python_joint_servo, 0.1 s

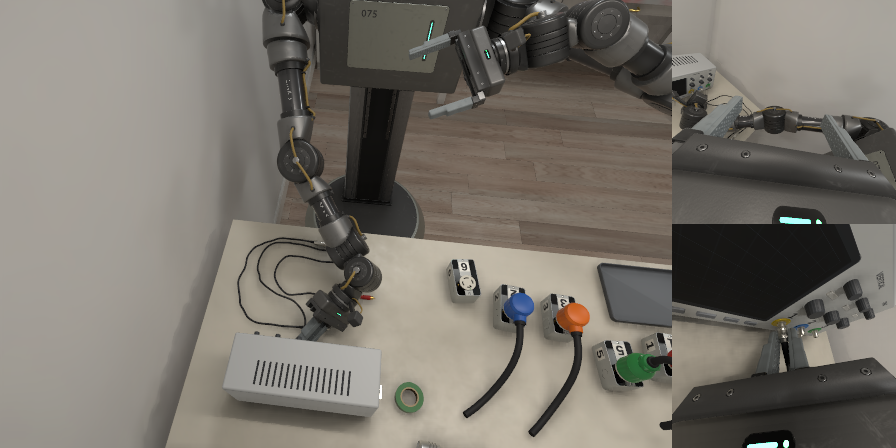R joints 55 -5 -85 36 29 -76 17, 751 -148 43, 69 -60 -42, -1 -58 81, 13. L joints 95 48 -55 143 -45 -3 -33, 391 48 496, 26 -92 -29, -87 -35 35, 110. Torso joints 743. Base. Camera 993 -62 963, -53 -4 -85, -10 100 1
right.servo_j([0.953, -0.094, -1.482, 0.622, 0.498, -1.323, 0.300])
right.gripper.move(0.013)
left.servo_j([1.660, 0.843, -0.960, 2.500, -0.785, -0.052, -0.583])
left.gripper.move(0.110)
torso.move(0.743)
base.move(0.000, 0.000, 0.000)

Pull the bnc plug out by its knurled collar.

right.servo_j([0.944, -0.061, -1.515, 0.707, 0.544, -1.384, 0.276])
right.gripper.move(0.000)
